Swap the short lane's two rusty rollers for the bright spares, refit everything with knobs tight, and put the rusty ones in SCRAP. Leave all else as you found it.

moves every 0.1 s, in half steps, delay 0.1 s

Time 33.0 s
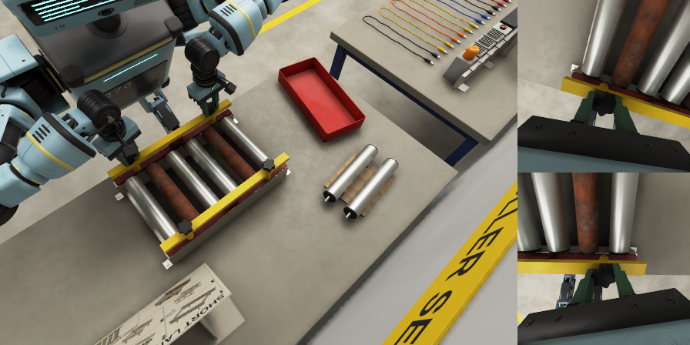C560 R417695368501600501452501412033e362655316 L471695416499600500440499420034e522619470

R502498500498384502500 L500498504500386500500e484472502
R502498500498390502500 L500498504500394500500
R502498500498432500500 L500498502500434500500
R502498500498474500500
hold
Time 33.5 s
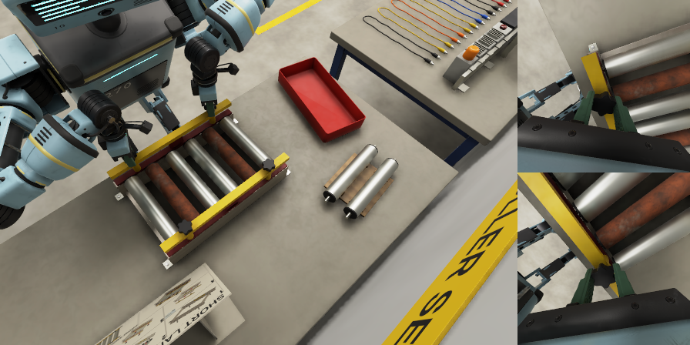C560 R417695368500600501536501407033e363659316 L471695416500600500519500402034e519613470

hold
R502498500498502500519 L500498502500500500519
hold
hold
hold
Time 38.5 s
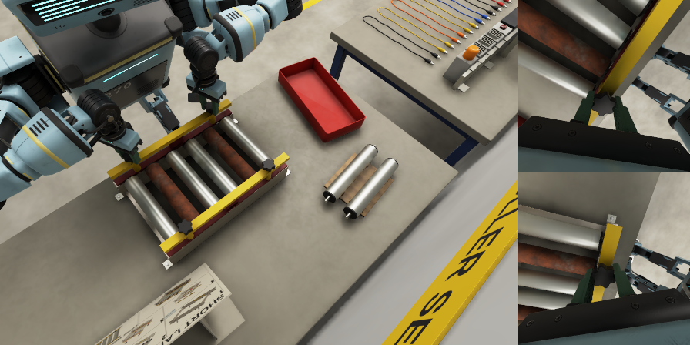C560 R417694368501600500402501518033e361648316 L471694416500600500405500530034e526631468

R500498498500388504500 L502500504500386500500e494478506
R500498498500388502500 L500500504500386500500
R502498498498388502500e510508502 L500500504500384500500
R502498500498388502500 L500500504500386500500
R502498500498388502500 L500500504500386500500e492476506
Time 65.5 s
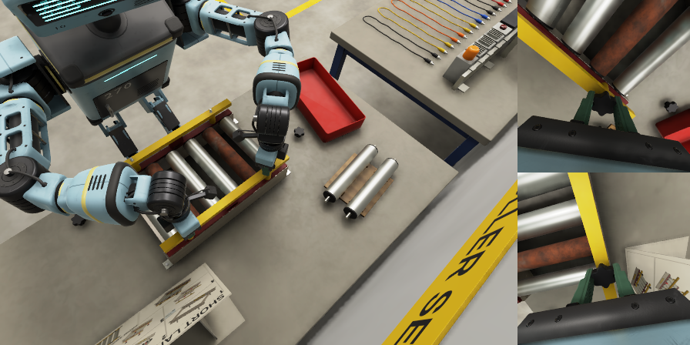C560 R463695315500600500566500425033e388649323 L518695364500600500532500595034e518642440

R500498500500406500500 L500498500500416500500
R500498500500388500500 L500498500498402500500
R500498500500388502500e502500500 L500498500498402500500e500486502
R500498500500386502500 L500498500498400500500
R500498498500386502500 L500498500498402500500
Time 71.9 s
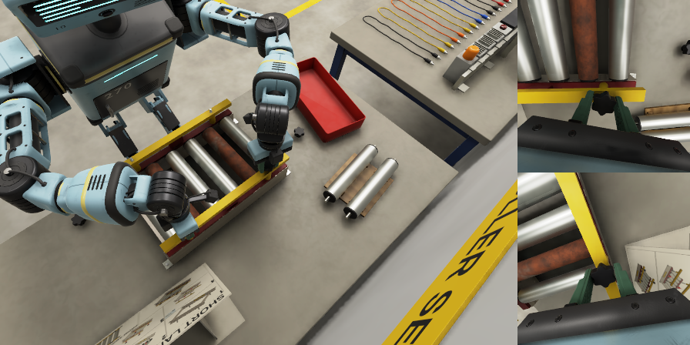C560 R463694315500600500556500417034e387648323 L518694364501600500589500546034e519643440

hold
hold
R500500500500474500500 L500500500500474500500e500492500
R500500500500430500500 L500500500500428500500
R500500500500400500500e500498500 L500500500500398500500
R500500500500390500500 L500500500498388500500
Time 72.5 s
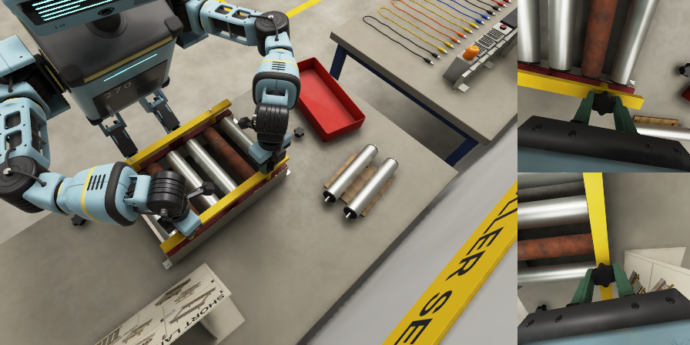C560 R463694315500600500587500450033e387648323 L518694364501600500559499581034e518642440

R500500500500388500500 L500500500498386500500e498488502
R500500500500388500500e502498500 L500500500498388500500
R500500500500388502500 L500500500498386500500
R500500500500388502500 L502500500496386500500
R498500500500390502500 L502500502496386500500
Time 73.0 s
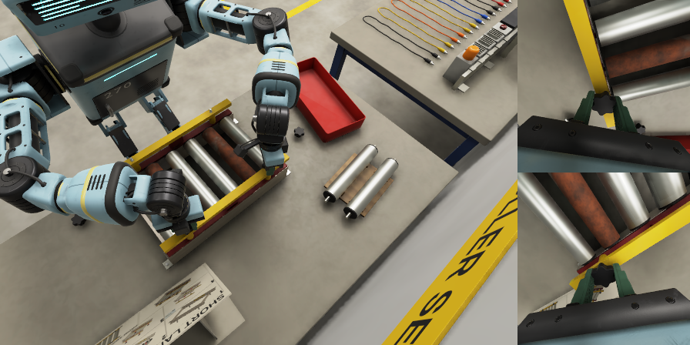C560 R463694315500600500591500542033e387648323 L518694364500600501467499594034e517639440

R498500500500390502500e500498500 L502500502496386498500
R498500500500388502500 L500500502496386498500
R498500500500388502500 L500500502496386498500
R498500500500388502500e502500502 L500500502498386498500
R498500500500388502500 L500500504498388498500
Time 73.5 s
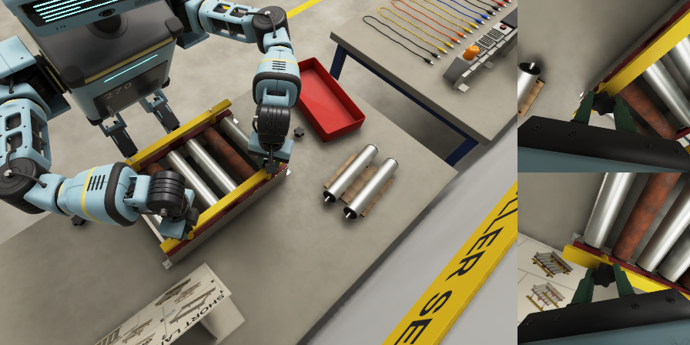C560 R464694315501600500498500600033e387649323 L518694363499600501400499505034e517637440

R498500500500388502500 L500500504498388498500
R498500498500388502500e500500500 L500500504498386496500
R498500498500388502500 L500500504498386496500e498486504
R498500498500388502500 L498500504498386498500
R498500498498390502500 L498498502500386498500
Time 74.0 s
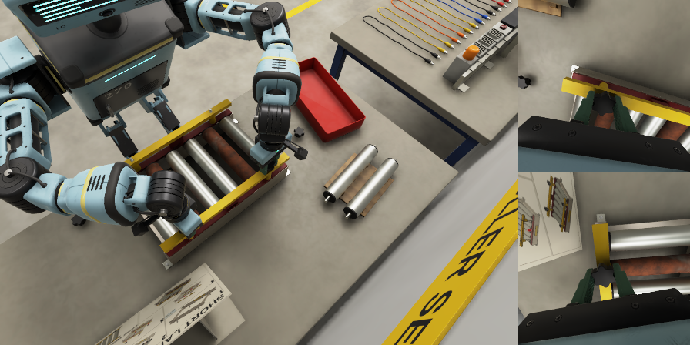C560 R463694315500600501412500547033e387649323 L518694364499600500447500415034e516634440

R498500498498388502500e502498502 L498498502500386498500
R500500498498388502500 L498498502498386498500
R500500498498388502500 L498498502498386498500
R500500498498388500500e504496500 L498498502500386498500
R500500498500388500500 L498498500498388498500
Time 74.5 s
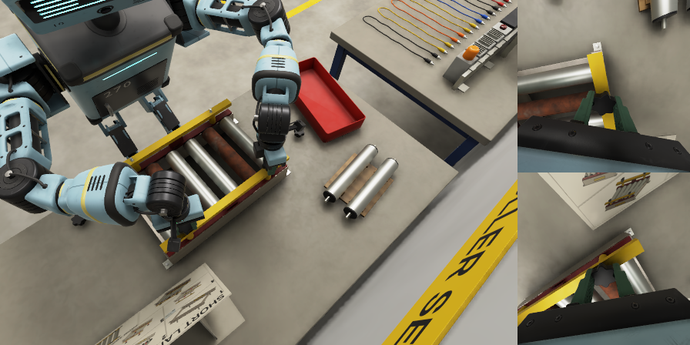C560 R463694315500600501415501447033e388650323 L518694364500600500550500414034e515631440

R500500498500414500500 L498498500498414498500
R500500498498458500500 L498498500500458498500
L500498500500488498500
hold
hold
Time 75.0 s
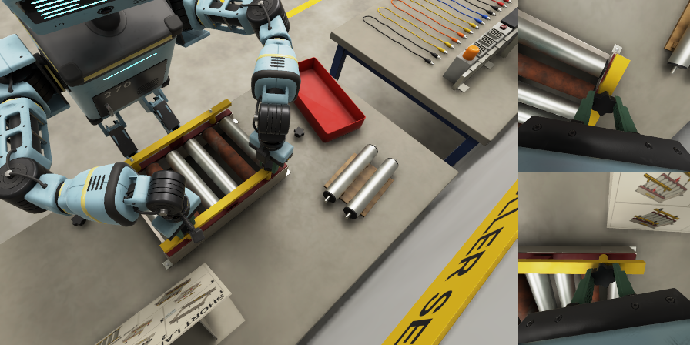C560 R463694315500600501442501418033e388650323 L518694364500600500580500440034e515630440

R500500498498500500519 L500498500500502498519
hold
hold
hold
R500500502500526500500 L500502500500526500500
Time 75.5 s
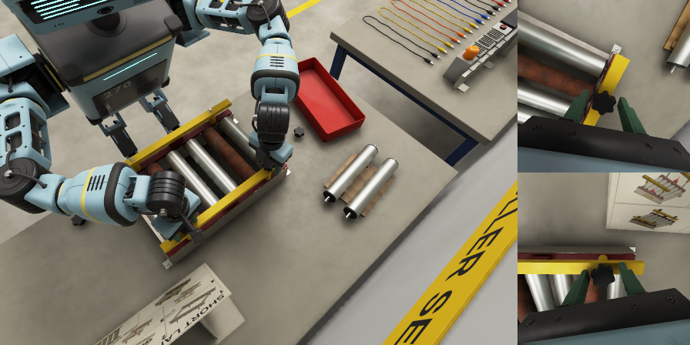C560 R463694315500600500443500418052e388650323 L518694364500600500580500439053e515630440

R500500502500572500500e502494500 L500500500500572500500
R500500500500604500500 L500500500500604500500e504508504
R502498500500614500500 L500500500502614500500
R500500500500616500500 L498500500502616498500
R500502500500616500500e500498500 L500502500500616500500
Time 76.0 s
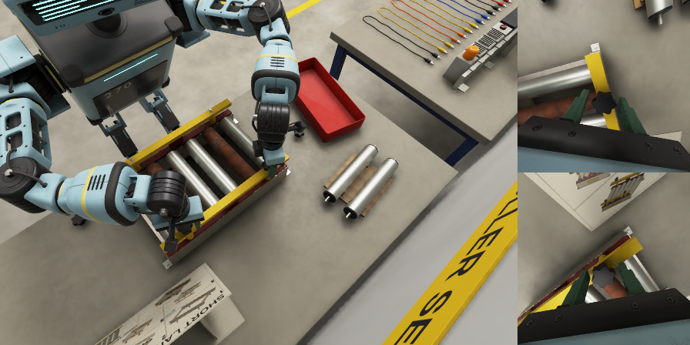C560 R463694315500600500400500494052e388650323 L518694364501600500502500400053e516632440

R500500500498616500500 L500502500500616500500
R500498500498616500500 L500500500502614500500
R500500500500614500500e498500500 L500500500502614500500
R500500498500616500500 L500500498500616500500e502506500
R500500500500616500500 L500500500500616500500
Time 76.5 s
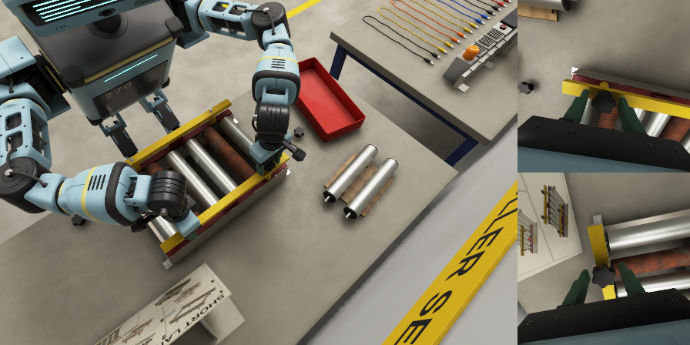C560 R463694315500600500440500580052e388649323 L518694364500600500418500443053e517636440

R500498502500614498500 L500498500500614500500
R500502500500614500500e500498500 L500502502502614500500
R500500498500616500500 L500500500502616498500
R500500500498616500500 L500500500500616500500
R500500502500616500500e500498500 L500502500500616500500
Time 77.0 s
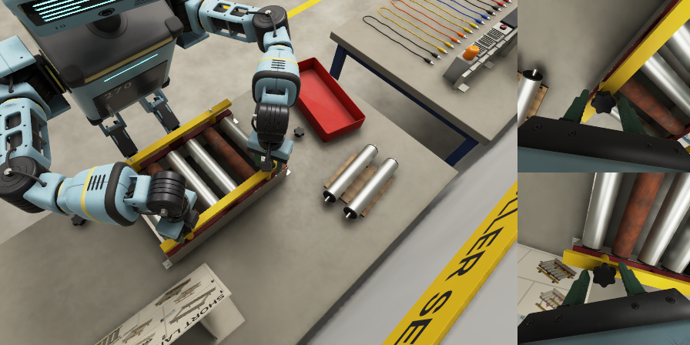C560 R463694315500600500543500590052e388649323 L518694364501600500411501546053e517638440

R500500502500616500500 L500502500502614500500
R500500500500614500500 L500500500502614500500e500504500
R500500500500614500500 L500500500500614500500
R500500500498616500500e496498500 L500500500500616500500
R500502500498616500500 L498502500502616500500
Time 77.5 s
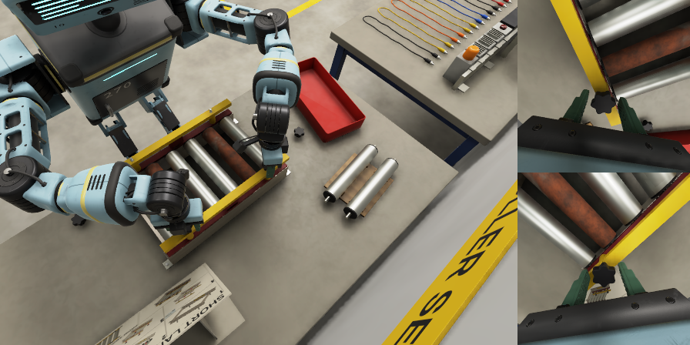C560 R463694315500600500600500503052e388648323 L518694364500600500500500600053e518640441

R500500500500616498500e498498498 L500498500502616498500e502502498
R500498500500616498500 L500498498500616500500
R500500500498614500500e500492502 L500500500500614500500
R500502500500590500471 L500502500502590500471
R500500500500544500500 L500500500500544500500
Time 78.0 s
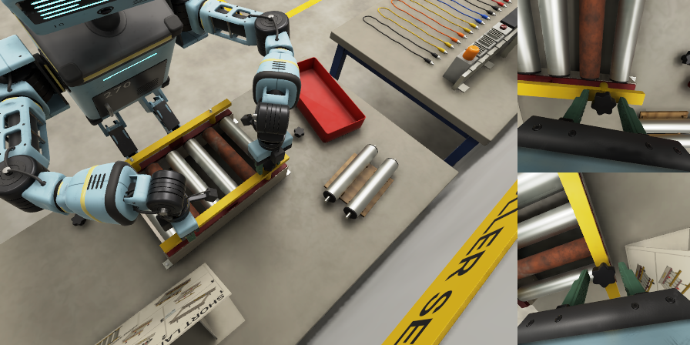C560 R463694315500600500551500414052e388648323 L518694364500600499587500548050e518642441

hold
hold
hold
hold
R500498500500474500500 L500500500500474500500
R500498500500426500500 L500500500500428500500
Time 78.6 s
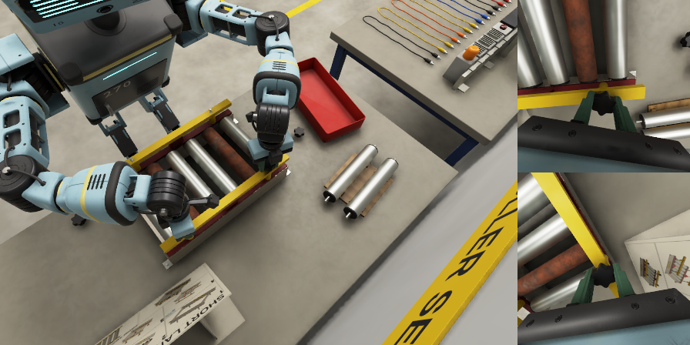C560 R463694315500600500548500413033e387648323 L518694364500600500589500545034e518642440

R500498500500394500500 L500500500500396500500
R500498500500386500500e500498498 L500500500498386500500
R500498500500386500500 L500500500498384500500e500494502
R500498500500386502500 L500498500498384500500
R500498500500384502500 L500498500498384500500
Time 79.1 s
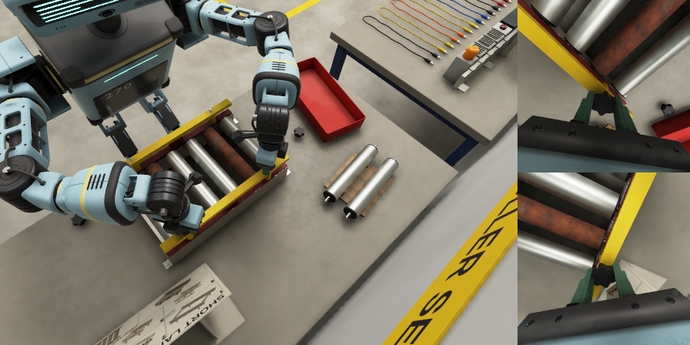C560 R463694315500600500599500487033e387648323 L518694364500600501517499599034e518642440

R500498500500384502500 L502498500498384498500
R498498500500384502500 L502498502498386498500e498484504
R498498500500384502500e500500500 L502498502498386498500
R498498500500384502500 L502498502498384498500
R498498500500384502500 L502498502498384498500
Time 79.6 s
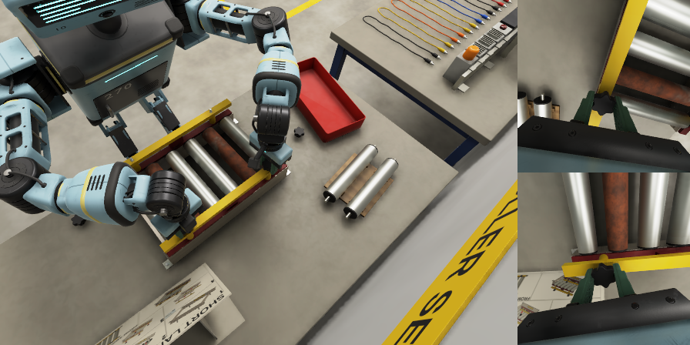C560 R464694315501600500548499588033e387649322 L518694363499600501414499552034e517638440

R498498500500384502500e502496502 L500498502498384498500
R498498500500384502500 L500498504498384498500
R498498500500384502500 L500498504498384498500
R498498498498384502500 L500498504498384496500
R498498498498384502500e502498500 L500498504498384496500
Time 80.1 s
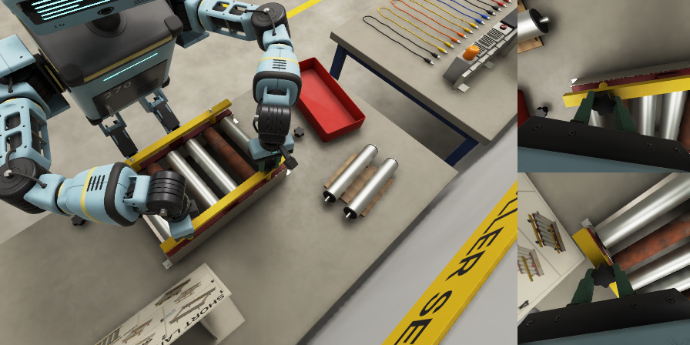C560 R464694315501600501444500583033e387650323 L518694363499600500415499448034e517635440

R498498498498384502500 L498498502500384498500
R498498498498384502500e502494502 L498498502500384498500
R498498498498386502500 L498498502500386498500
R500498498498384500500 L498498502500386498500
R500498498498384500500 L498498502498386498500
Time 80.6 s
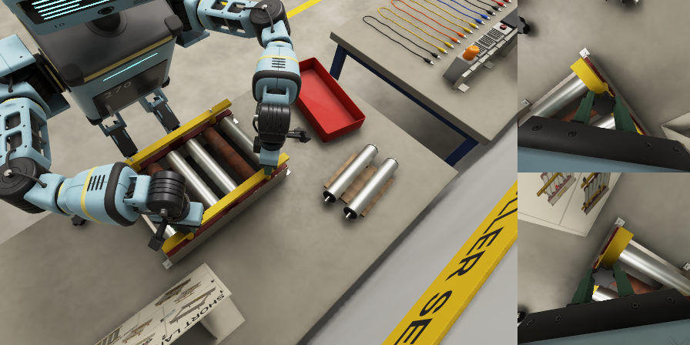C560 R463694315500600501401500488033e388650323 L518694364500600500507500400034e516633440

R500498498498384500500e502496500 L498498502498384498500e492478500
R500498498500386500500 L498498500498384498500
R500498498500410500500 L498498500498410498500
R500498498498456500500 L498498500500458498500
L500498500500490498500
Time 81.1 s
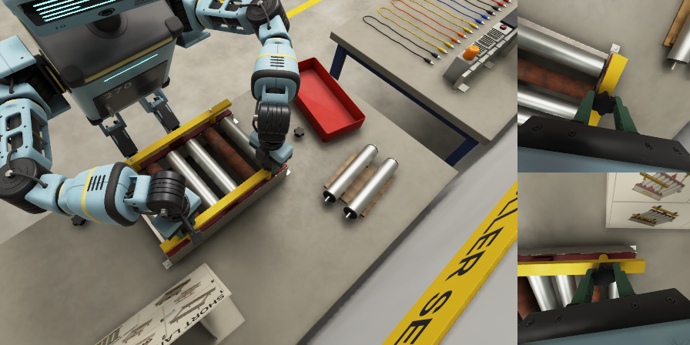C560 R463694315500600500443500418033e388650323 L518694364500600500579500439034e514629440

hold
hold
R500498498500500500519 L500498500500500498519
hold
hold
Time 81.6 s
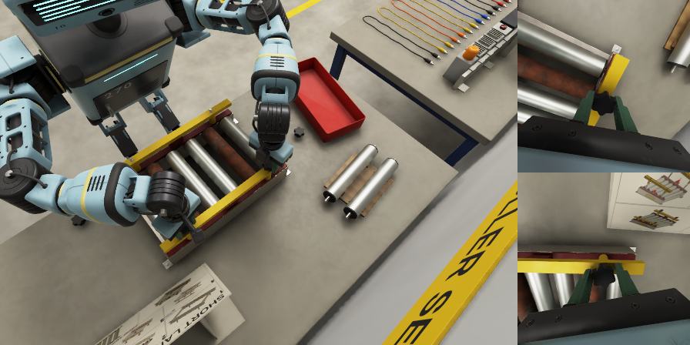C560 R463694315500600501444501417052e388650323 L518694364500600500579500439049e514629440

R500500502498502500500
R500500502498528500500 L500500500500526500500
R500500500500572500500e498496500 L500500500500572500500
R500502500500604500500 L500502500500604500500
R500500500500614500500e500498500 L500502500502614500500
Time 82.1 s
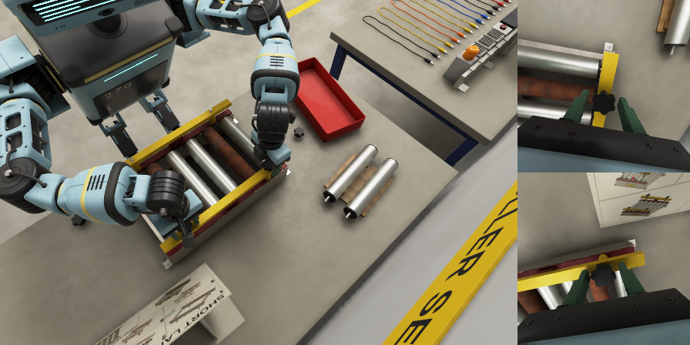C560 R463694315500600500412500452052e388649323 L518694364500600500544500410053e515631440

R500500500500616500500 L500500500502616500500
R500500500500616500500e500498500 L500500500500616500500
R500502500500614500500 L500500500500616500500
R502500500498616500500e502496502 L500500500502616500500
R500500500498616500500 L500500500502616500500
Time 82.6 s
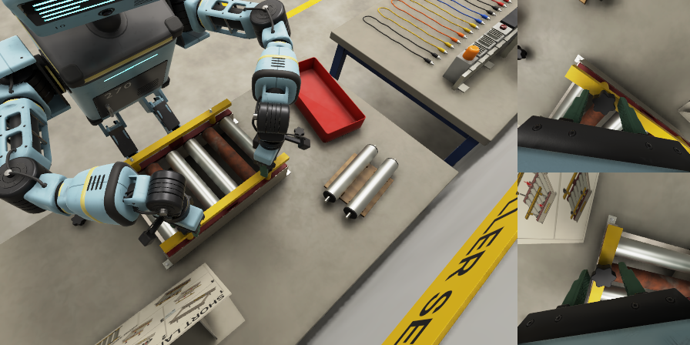C560 R463694315500600500417500556052e388649323 L518694364500600500440500420053e517635440

R500500500500616500500 L500500498500614500500
R498502500500616500500e500498498 L498504502500614500500
R500498500500616500500 L500498500500616498500e502506500
R500498500500614500500 L500498500502616498500
R502494500498614498500 L500494498500616500500
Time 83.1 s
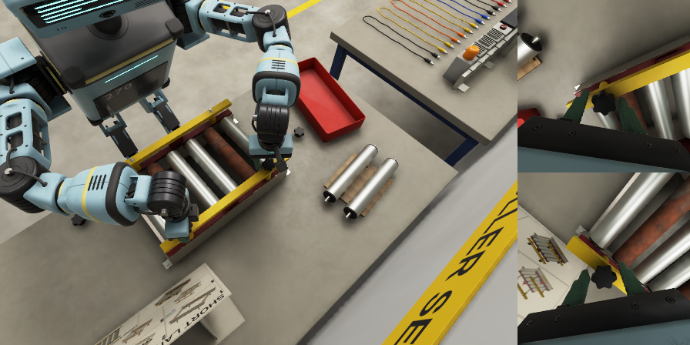C560 R463693315500600500511500599052e388648323 L518693364501600500401501516053e517637440

R500506500500616500500 L500508502502616502500
R500500500500616500500e498498500 L502500500502616500500
R500500500500616500500 L500500500502614500500
R500500500498616498500 L498500500500614500500
R500502500500616500500e498498500 L500500500500616500500
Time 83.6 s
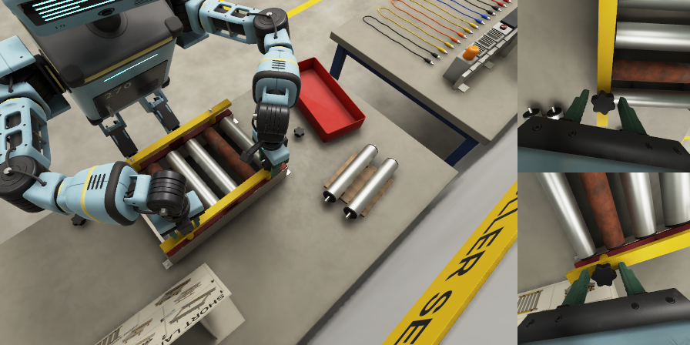C560 R463694315500600500593500536052e388649323 L518694364500600500468500595053e518640440

R500500500500616500500 L500500500502616500500
R500498500500614500500 L500500500502614500500e498500498
R500500500498614500500 L500500500500614500500
R500500500498614500500e496498500 L500500500500616500500
R500500502500616498500 L500502500502616500500
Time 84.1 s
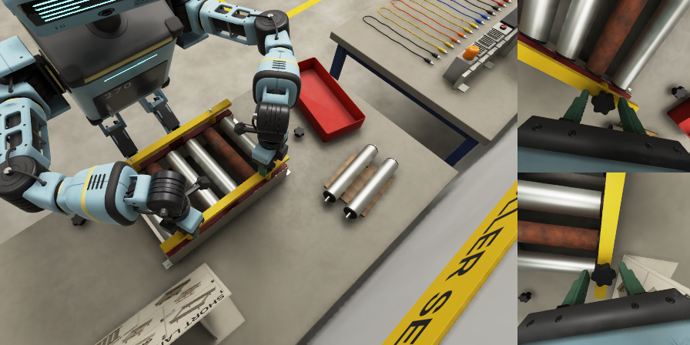C560 R463694315500600500575500434052e388648323 L518694364500600500570500572053e518642440

R500500500500590498471 L500500498500590500471
R500500498500542500500 L498498500500542500500
L500500502500510498500
R500500500500502500500
hold
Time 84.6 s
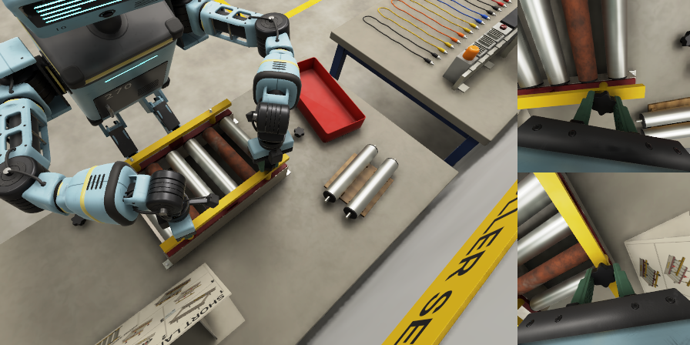C560 R463694315500600500542500409033e387648323 L518694364500600500593500538034e519643440

hold
R500500500500472500500e502490502 L500500500500474500500
R500500500500426500500 L500500500500428500500
R500500500500396500500 L500500500500394500500
R500500500500386502500 L500500500500384500500
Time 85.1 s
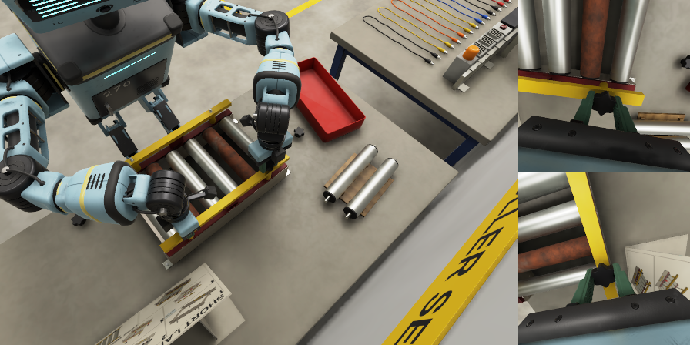C560 R463694315500600500579500438033e387648323 L518694364500600500566500576034e518641440

R500500500500384502500 L500500500500384500500
R500500500500384502500e500498500 L500500500498384500500
R500500500500384502500e502492500 L500500500498384500500e500490502
R500500500500386502500 L500500502498386500500
R498500500500386502500 L500500502498386500500
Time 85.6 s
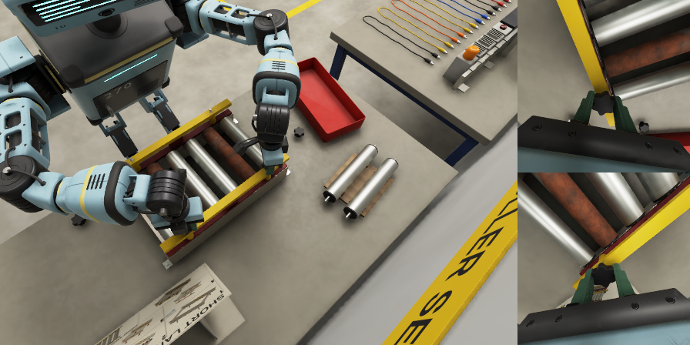C560 R463694315500600500591500542033e387648323 L518694364500600500463500593034e518640440

R498500500500386502500 L500500502498384500500
R498500500500384502500e500500500 L500500502498384498500
R498500500500384502500 L500500502498384498500e498484504
R498500500500384502500 L500498502498384498500
R498500500500384502500 L500498502498384498500
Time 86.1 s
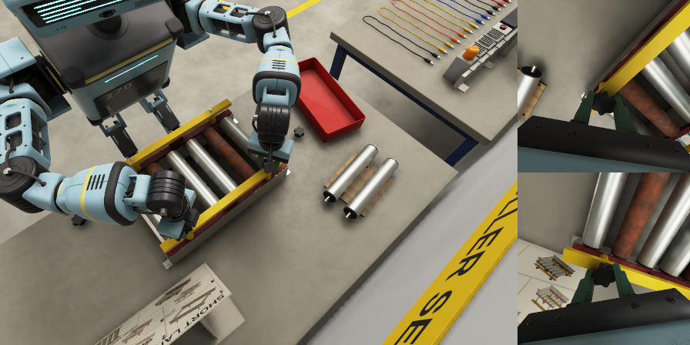C560 R464694315500600501505499600033e387648323 L518694364500600501401500510034e517637440

R498500500500386502500 L500498502498384498500
R498500498500386502500e502496502 L500498502498386498500
R498500498500384502500 L500498502498386498500
R498500498498384502500 L500498502498384498500
R498500498498384502500 L498498502498384498500
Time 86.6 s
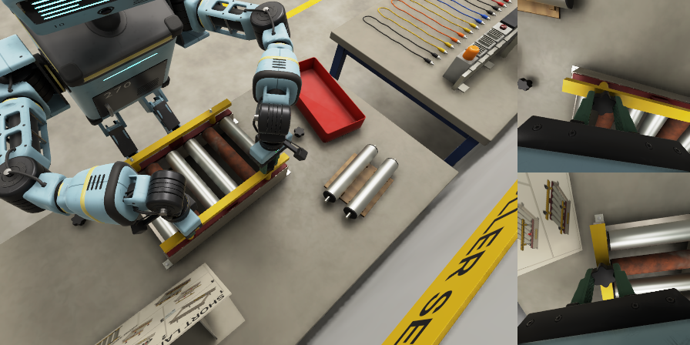C560 R463694315500600501414500551033e388649323 L518694364499600500445500416034e516635440

R498500498500386502500e500500500 L498498502498386498500
R498500498500386500500 L498498502498384498500e494478502
R500500498498386500500 L498498502498384498500
R500500498498384500500 L500498502500384498500
R500500498500384500500 L500498502500386498500
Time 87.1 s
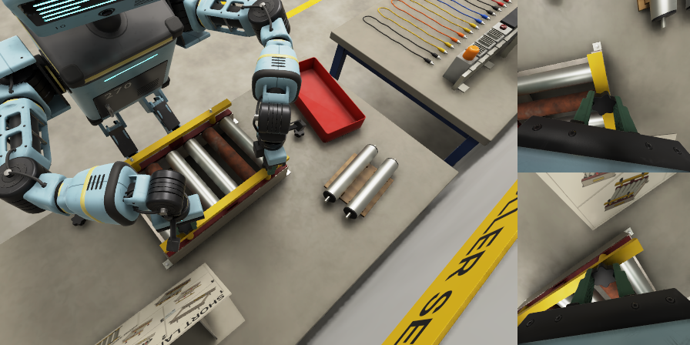C560 R463694315500600500415500447033e388649323 L518694364499600500549500413034e515631440

R500500498500410500500 L500498500500410498500
R500500498498458500500e500494500 L500498500500458498500
L500498500500490498500
hold
hold
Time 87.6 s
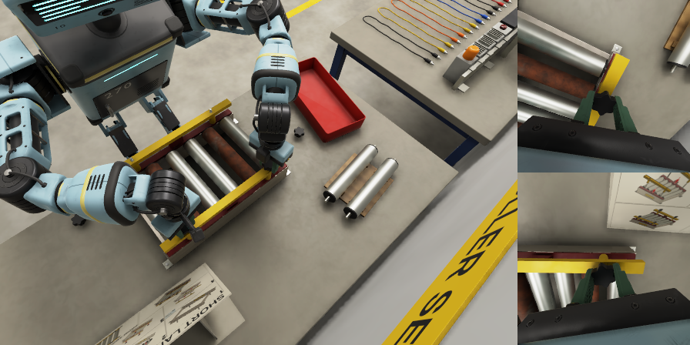C560 R463694315500600500443500418033e388649323 L518694364499600500580501439034e515630440

R500500498500500500519 L500498500500500498519
hold
hold
hold
R502500502498526500500 L500502500500526498500
R500500500498572500500 L500502500500572498500
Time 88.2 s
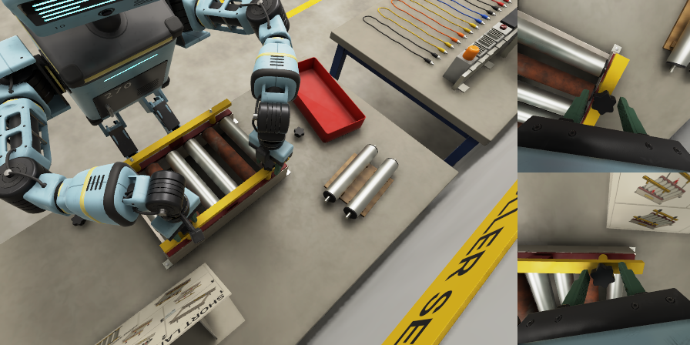C560 R463694315500600500441500419052e388649323 L518693364500600500578500438053e515630440

R500500500500604500500e498500500 L500500500502604500500
R500500500500614500500 L500500500502614500500
R500498500500616500500e500496500 L500500500502616500500e504508502
R500500500500616500500 L500500500500616500500
R500500500500616500500 L498500500500616500500
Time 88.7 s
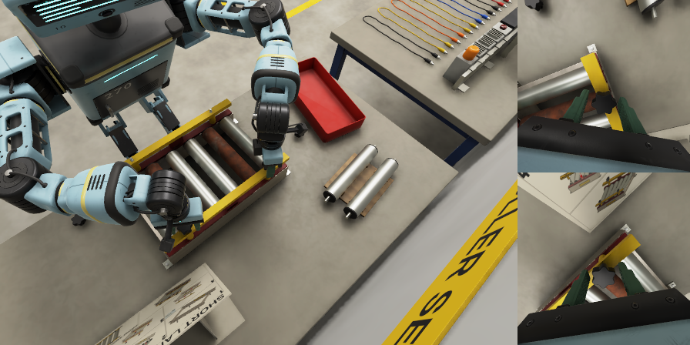C560 R463693315500600500400500504052e388649323 L518693364501600500491500400053e516633440

R500502500500616500500e500498500 L500502500502616500500
R500498500498616500500 L500500500502614500500
R500498500498616500500 L500500500500616500500
R500502502500614500500e498500500 L500500500500614500500
R500502500500616500500 L500502500502614498500
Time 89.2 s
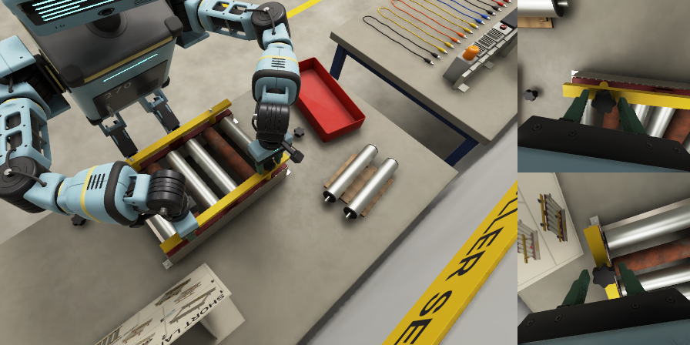C560 R463693315500600500448500586052e388649323 L518693364500600500412500452053e517636440

R500500498500616500500e498494500 L500500500502616498500e502506500
R500498500500616498500 L500498500500616500500
R500498500500616498500 L500500500500616500500
R500502500500614500500 L500502500502616500500
R500502500500614500500e502494500 L500500500502614500500e500502498
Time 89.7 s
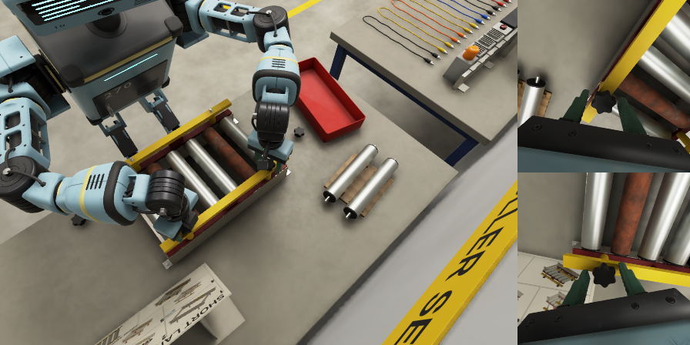C560 R463693315500600500561500579052e388649323 L518694364501600500424501565053e518639440

R500500500500616500500 L500500500502614500500
R500498500500616500500 L500500500502616500500
R500500500500614500500e500498500 L500500500502614500500
R500500500498616500500 L500500500500616500500
R500498500498614500500 L500500500500614500500
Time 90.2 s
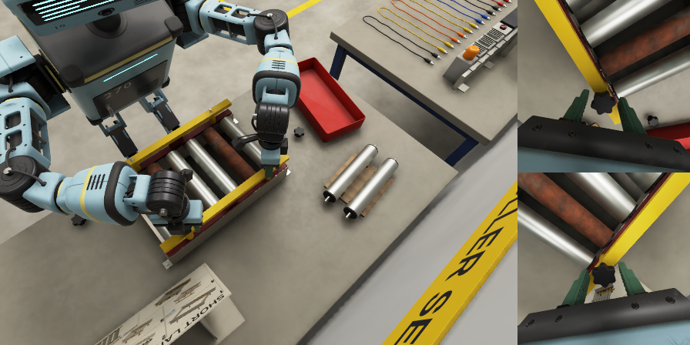C560 R463694315500600500598500482052e388648323 L518693364500600500522500598053e518641440

R500500502500614500500e500498500 L500500500502614500500
R500500500500616498500 L498500500502616500500e500502498
R500500498498590500471 L500500500500590500471
R500500500500544500500 L500500500500544500500
hold
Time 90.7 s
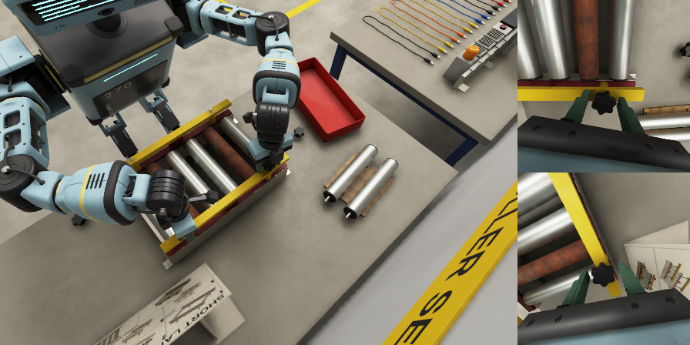C560 R463693315500600500547500412047e388647323 L518693364500600500590500543043e518642440

hold
hold
hold
R500500500500476500500 L500502500500474500500
R500500500500434500500 L500502500500426500500
R500500500500406500500 L500502500500394500500
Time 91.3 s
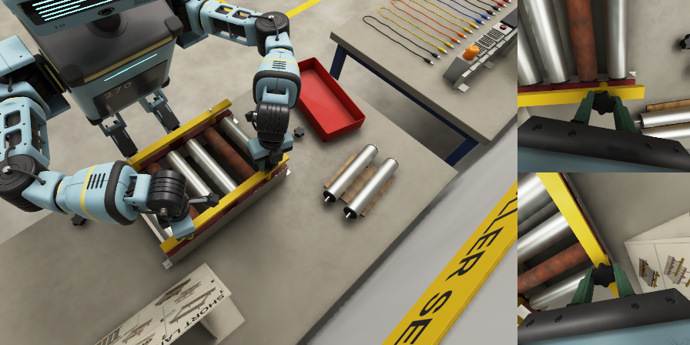C560 R463694315500600500554500416033e388648323 L518693364500600500586500552034e518642440

R500500500502398500500e500498500 L500502500500384500500e496490498
R500500500502398500500 L500502500498384500500
R500500500502398500500 L500502500498384500500
R500500500502396500500 L500502500498382500500
R500500500502396502500e500496502 L500500500498382500500
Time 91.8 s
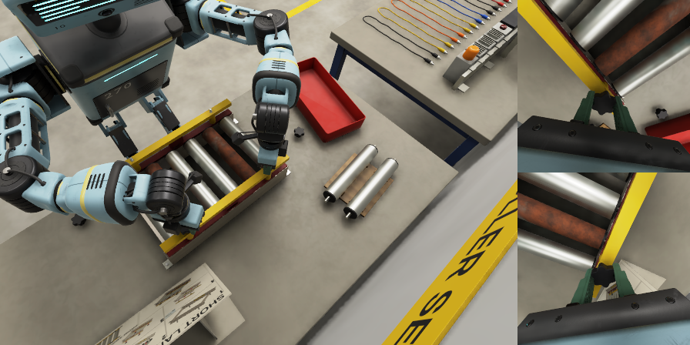C560 R463694315500600500600500496033e387649323 L518693364500600500495500600034e518640440

R500500500500398502500 L502500502498384500500
R498500500502398502500 L500500502498384500500
R498498500502396502500 L500500502498384498500e500490506
R498498500500396502500 L500500502498384498500
R498498500500398502500e502496502 L500500502498382498500
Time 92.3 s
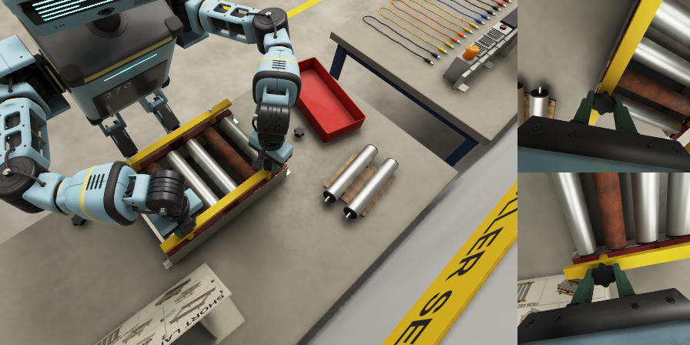C560 R464694315501600500559500581033e387649322 L518693363500600501409499542034e517638440

R498498500500398502500 L500500502498384498500
R498498500500396502500 L500500504498384498500
R498498500500396502500 L500500504498384498500
R498498500500396502500e504498500 L500500504498382498500
R498498498498398502500 L498500502498382498500e496482504
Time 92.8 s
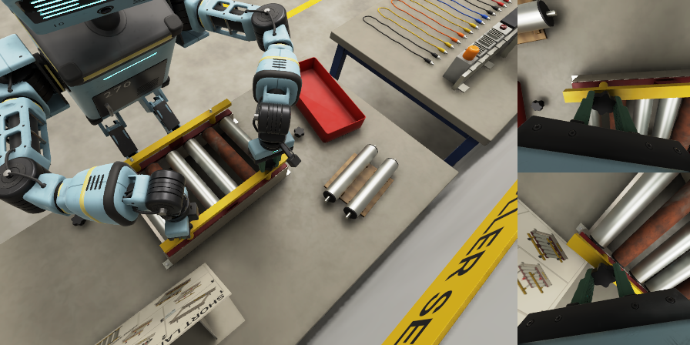C560 R464693315501600501467500594033e387649323 L518693363499600500421500439034e517636440

R498498498498398502500 L498500502498384498500
R498498498498398502500 L498498502498384498500
R498496498498396502500 L498498502498384498500
R498496498498396502500e506492502 L498496502498384498500
R498494498498396502500 L498496502498382498500
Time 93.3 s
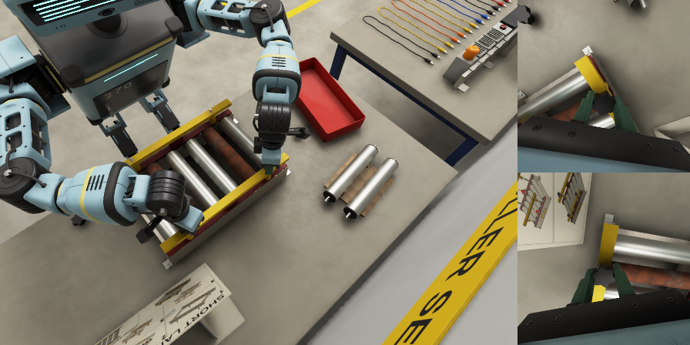C560 R463693315500600501403500525033e387649323 L518693364499600500518500402034e516632440

R500494498498398500500 L498494500498384498500
R500492498498420500500 L498494500500410498500
R500492498498460500500 L498494500500456498500
L500498500
R500502500
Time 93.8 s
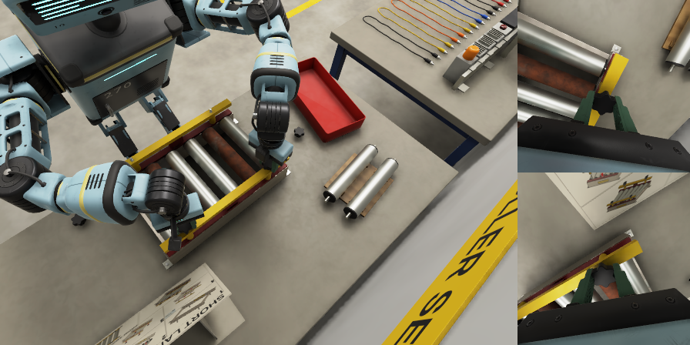C560 R463692315500600500408500461033e388649323 L518692364501600500580500439034e515630440

L500500500500500500500
hold
hold
R500478500 L500476500e494484504
R496458498500504500500 L500456504500504500500e492474506
R480460494500516500500 L508458512500522500500
